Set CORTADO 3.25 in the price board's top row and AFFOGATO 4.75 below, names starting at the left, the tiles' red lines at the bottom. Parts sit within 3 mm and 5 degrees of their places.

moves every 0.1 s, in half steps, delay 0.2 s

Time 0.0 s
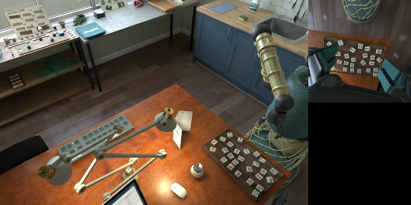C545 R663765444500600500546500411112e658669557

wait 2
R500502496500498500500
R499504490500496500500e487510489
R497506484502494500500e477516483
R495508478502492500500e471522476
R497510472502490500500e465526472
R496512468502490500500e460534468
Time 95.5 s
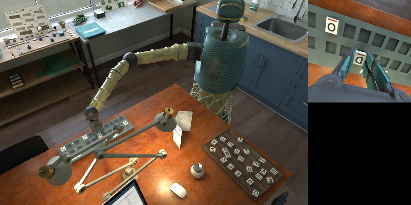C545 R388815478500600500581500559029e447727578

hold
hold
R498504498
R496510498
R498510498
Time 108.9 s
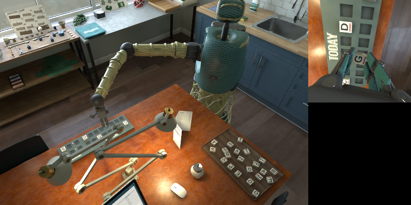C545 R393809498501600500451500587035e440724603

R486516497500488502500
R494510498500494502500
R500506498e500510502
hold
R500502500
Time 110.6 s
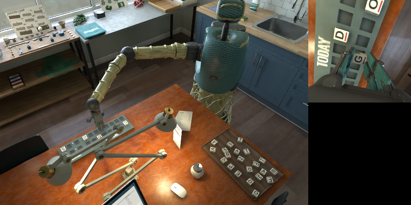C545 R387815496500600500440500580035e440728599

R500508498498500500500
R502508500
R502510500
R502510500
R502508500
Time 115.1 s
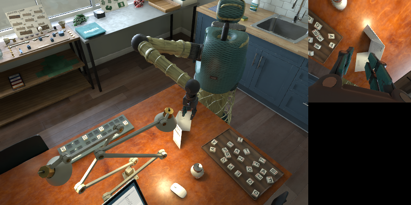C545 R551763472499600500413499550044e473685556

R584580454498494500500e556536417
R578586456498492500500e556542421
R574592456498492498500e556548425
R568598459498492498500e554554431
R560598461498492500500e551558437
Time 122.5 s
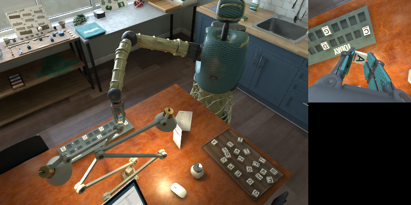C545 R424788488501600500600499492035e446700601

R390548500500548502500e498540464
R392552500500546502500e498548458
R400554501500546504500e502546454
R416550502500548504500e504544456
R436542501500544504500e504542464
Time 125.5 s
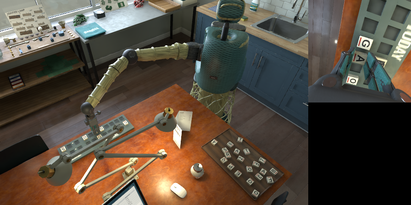C545 R379818489500600500560500420035e447722580

R502506500
hold
hold
R502500500500500500510
R502500500500500500508
hold
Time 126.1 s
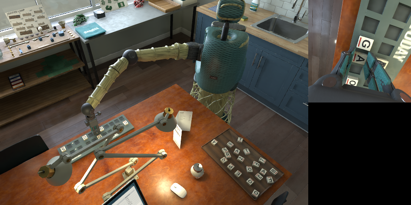C545 R379819489500600500560500420035e447722580

hold
R502490500
R502480500
R512474503500498500500
R530470508500492500500
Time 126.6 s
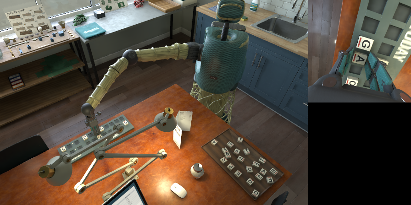C545 R379818489500600500560500420044e447721581

R551468515500486500500e491460554
R573468520500482500500e489456564
R591470525500478500500e491452568
R605472527500478500500e492454570
R615474530500478498500e495462568
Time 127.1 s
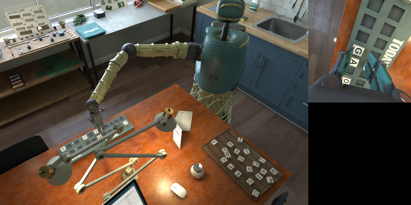C545 R392811493499600499569500427044e444710595

R619478532502476498500e497468562
R619482532502476498500e499472556
R619484532502478496500e499480550
R621486532502478496500e500484544
R621488532502478498500e500486538
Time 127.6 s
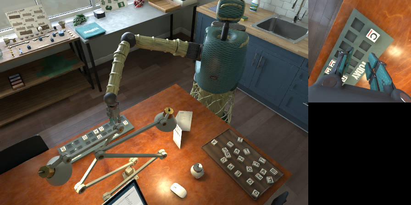C545 R424805501499600499583500444044e444701612

R619488532500478498500
R619490532500476498500
R621490532502476498500e503488516
R621492530502478498500e503490510
R619494530502478498500e506484500
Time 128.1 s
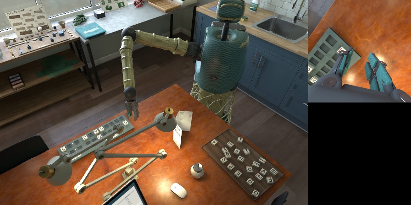C545 R456802511499600499593501464044e444697621

R619492532502476498500e506482496
R621492532500478498500e506482492
R621494530500478498500e509480480
R621494530502478498500e512476469
R621496530502476498500e516472459
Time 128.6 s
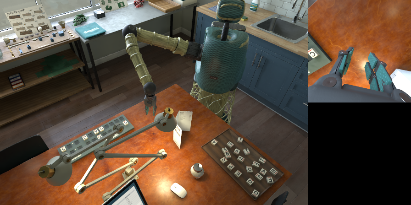C545 R489800520499600499599501484044e446692619

R621496526500476498500e521468447
R621496522500478498500e525466433
R623498516502478498500e532466418
R626502512502476498500e541466404
R626502504500476496500e549468394
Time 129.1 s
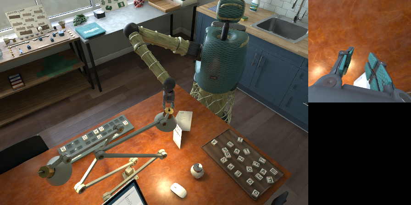C545 R522799527499600499600501506044e453682602

R624502494500478496500e558470385
R623504482500478498500e571476373
R623508474502476498500e579484372
R620508464502476498500e584492376
R616508456500478498500e584498384
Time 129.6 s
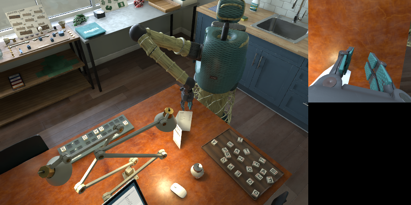C545 R556800526499600499596501528044e472673569

R615508448498478496500e586508392
R613510442500478496500e587514398
R611512438500476498500e589520404
R608512433498476498500e587526414
R606512431500478498500e582534420
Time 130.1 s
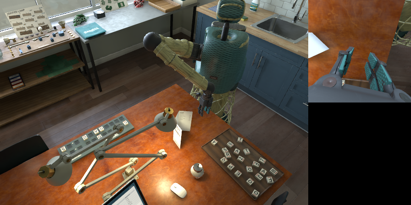C545 R586802513499600500588501548044e497675539

R604512427500478498500e582536426
R602516425498478498500e582538432
R600516425498476498500e581542438
R598518423498476498500e581546442
R594522419498478498500e581550446
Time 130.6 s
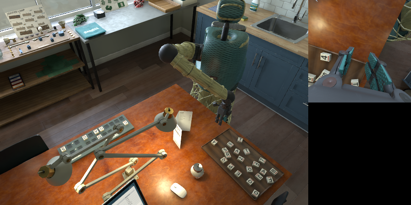C545 R614805493499600500575500566044e520685520

R586524424498478498500e575552452
R574524434498478498500e564550461
R557522447498478498500e550544471
R540522460498480498500e537536478
R525520473498486500500e523528485
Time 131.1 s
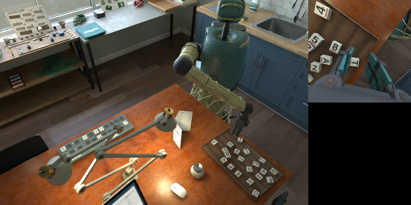C545 R637811474500600500559500581044e539698508

R513516487498490500500e512516493
R504512496e504510496
R500506498e500504498
R500504500500498500500
hold
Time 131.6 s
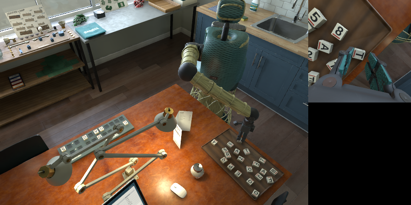C545 R641815469500600500551500586044e542702505

hold
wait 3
R500502500
hold
hold
hold
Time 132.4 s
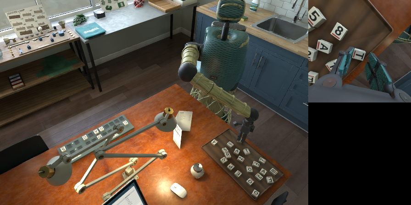C545 R641816469500600500550500587044e542703505

R496508500
R492518498
R496520498
R500516500
R502512502
R500508500
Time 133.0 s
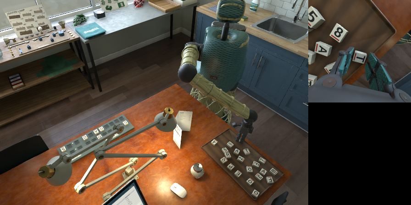C545 R640820468500600500550500587044e542704505

hold
hold
hold
R500500500500500500478
hold
hold
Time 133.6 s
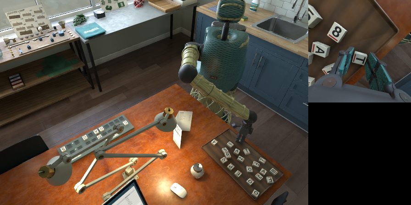C545 R640821468500600500550500587044e543705504

hold
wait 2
R500494502
R500484502
R496472504500502500500e488486507
R489460509500508500500e477476513
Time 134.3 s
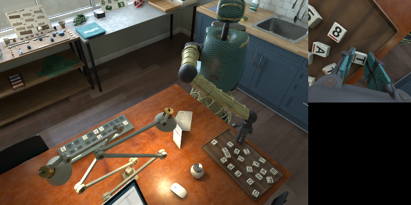C545 R640820469500600500550500587035e542704505

R475456525500514500500e467462520
R454456542500518500500e452450530
R435458557500520500500e436446539
R420460568502522500500e426446546
R412466574502522500500e421450552
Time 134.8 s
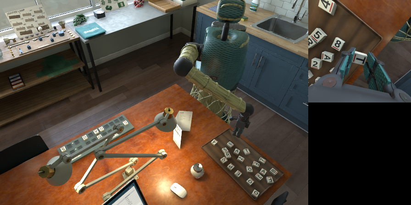C545 R630808478500600499561501579035e531692512

R410470575502522500500e419452558
R408474575502522500500e419456562
R406476573502522502500e419460566
R404480573502522502500e418466572
R402482571502520500500e416470578
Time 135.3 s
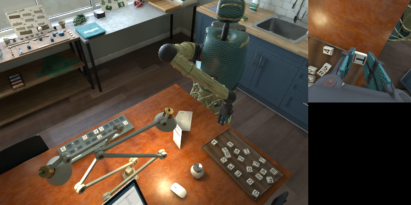C545 R605800498500600498577501564035e508679529

R398484569504522500500e414476584
R397484565504522502500e413482590
R397488561502522502500e415488596
R393490557502522502500e415494604
R389492550502522502500e412502612
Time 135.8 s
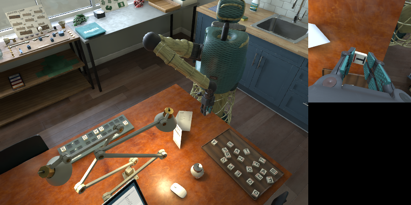C545 R578796517501600499588500547035e484673553

R386494544502522502500e414510620
R382496534502522502500e420518622
R379498522502522502500e428528622
R377502510500522502500e436534617
R378504500500522504500e444538607
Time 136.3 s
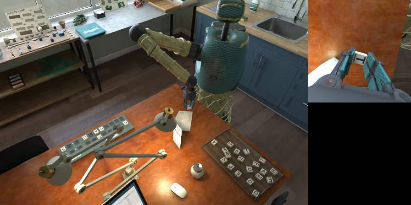C545 R546794527501600500596499528035e460678587

R378506492502522504500e455538594
R379508484502522502500e466538580
R379508476500522502500e472536569
R379510472500522504500e479532553
R379510470502522504500e484528539
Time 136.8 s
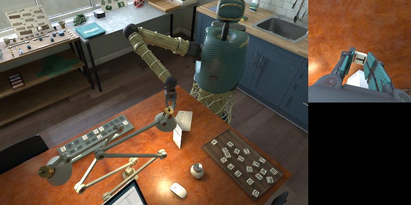C545 R513796524501600499600499507035e448689613

R381510468502522502500e486526529
R382510466500522502500e489522521
R380510466500522502500e491520514
R382510466500522504500e494516506
R382508466500522504500e496514498
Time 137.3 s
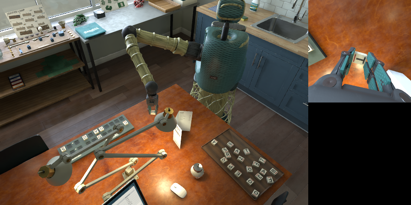C545 R480799516501600500599499486035e444697621

R382508466500522502500e496512492
R382508466500522502500e497512484
R382510466500522502500e497512478
R382510466500522504500e499510472
R382508464498522504500
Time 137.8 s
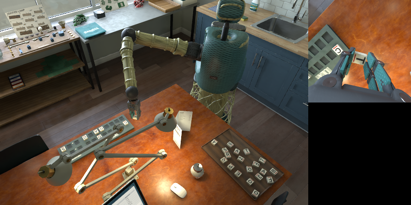C545 R448801506501600500594499466035e443701618

R384508464498520502500
R384510466500520502500
R382510466500522504500e501522446
R382510464500522504500e503526442
R384514466500522502500e507528434
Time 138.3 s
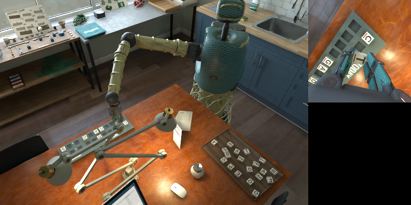C545 R416804497501600500585499447035e444705606

R386516464500522504500e508540426
R386518464500522504500
R394518466498522504500
R407518469498522504500
R427516476500520504500
